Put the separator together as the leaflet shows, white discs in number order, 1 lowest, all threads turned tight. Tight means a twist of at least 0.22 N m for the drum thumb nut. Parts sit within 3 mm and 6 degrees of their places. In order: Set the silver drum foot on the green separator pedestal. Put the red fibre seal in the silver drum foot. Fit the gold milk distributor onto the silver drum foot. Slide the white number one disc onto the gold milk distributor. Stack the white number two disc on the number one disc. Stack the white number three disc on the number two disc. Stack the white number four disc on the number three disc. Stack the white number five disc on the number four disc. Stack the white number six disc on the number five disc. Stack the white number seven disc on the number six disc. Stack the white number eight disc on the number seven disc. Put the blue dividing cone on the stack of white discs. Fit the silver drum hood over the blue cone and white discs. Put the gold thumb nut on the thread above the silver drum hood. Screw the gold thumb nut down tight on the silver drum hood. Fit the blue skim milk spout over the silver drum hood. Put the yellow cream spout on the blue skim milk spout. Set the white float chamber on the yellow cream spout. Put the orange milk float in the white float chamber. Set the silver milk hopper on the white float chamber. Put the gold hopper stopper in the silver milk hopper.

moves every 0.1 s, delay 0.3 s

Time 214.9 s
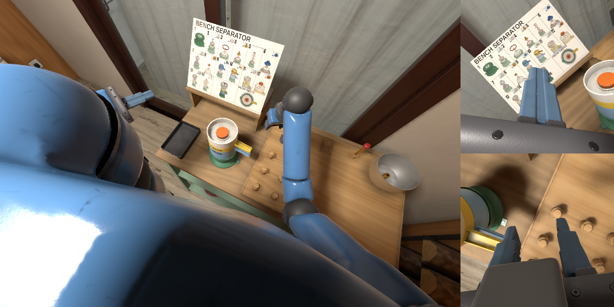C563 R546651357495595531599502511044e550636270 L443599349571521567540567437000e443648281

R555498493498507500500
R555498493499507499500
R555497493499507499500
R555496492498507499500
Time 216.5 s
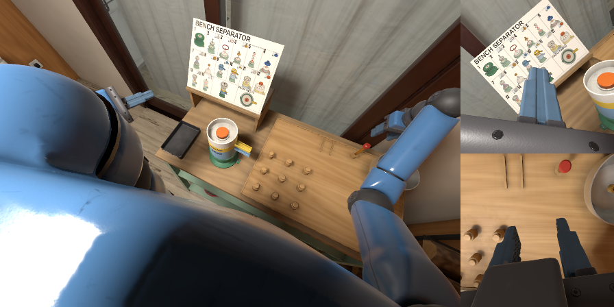C563 R642644341506598521595501470044e592624273 L443599349571521567540567437000e443648281

R552492484499506499500
R552492484499506500500
R550493484499505500500
R544497485
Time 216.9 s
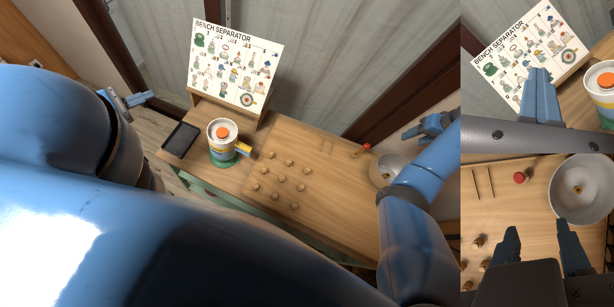C563 R665641335508598519592500460044e605614273 L443599349571521567539567437000e443648281

R536501487500501499500
R522504492500501499500
R510506496
R503505499
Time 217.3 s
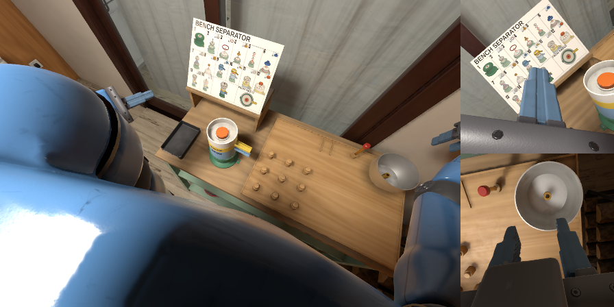C563 R686639328508598517589500455044e618601272 L443599349571521567539567437000e443648281

R501501500
hold
hold
R500501500
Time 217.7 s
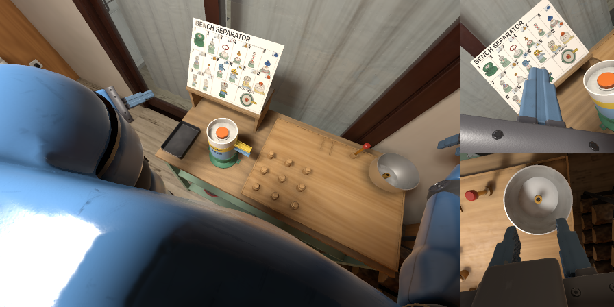C563 R690641326509598517589500454044e621597271 L443599349571521567540567437000e443648281

R500503500 L500502500
R500507500e500508500 L500508500e500508500
R499514500e500516500 L500514500e499515501
R499519500e500520500 L500518500e499520501
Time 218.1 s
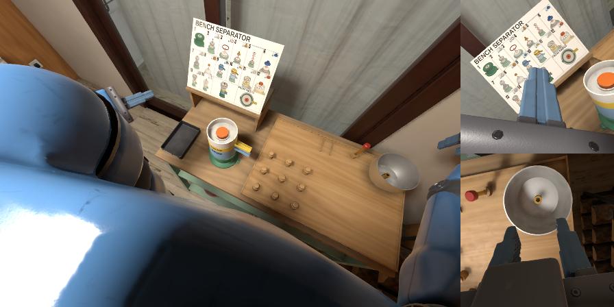C563 R691641326509598517589500454044e621597271 L443599349571521567539567437000e443648281

R500522500e500521500 L500522500e502521499
R500525500e500522499 L500526500e504522497
R500524500e500522500 L500524500e503521498
R500522500e500521500 L500521500e501521500
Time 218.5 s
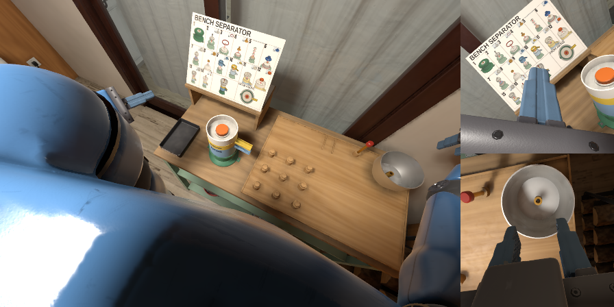C563 R690642326509598517589499454044e621596271 L443599349571521567539567437000e443647281

R500520500e500520500 L499520500e500520500
R500518499e500520500 L499519500e499520501
R500519499e500520500 L500519499e499520500
R500521500e500520500 L500520499e500521500
